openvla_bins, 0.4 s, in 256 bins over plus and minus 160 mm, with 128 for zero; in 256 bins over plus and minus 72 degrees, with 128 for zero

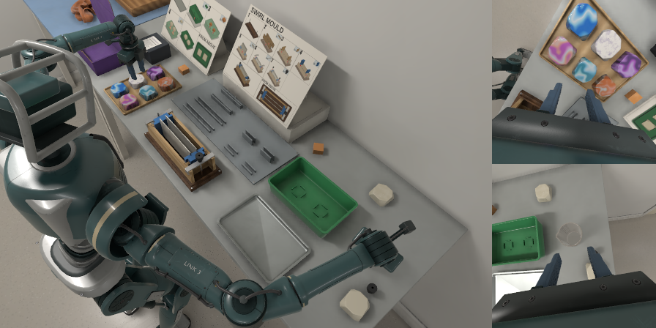R 342 227 948, 31 24 92, 71 59 -39, 50. L -435 -368 1453, 0 60 80, 44 -72 54, 45. Base. Camera 1087, 1 -60 -80

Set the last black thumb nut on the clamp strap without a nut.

149 187 160 121 133 135 116 128 128 128 128 128 128 105 128 128 128
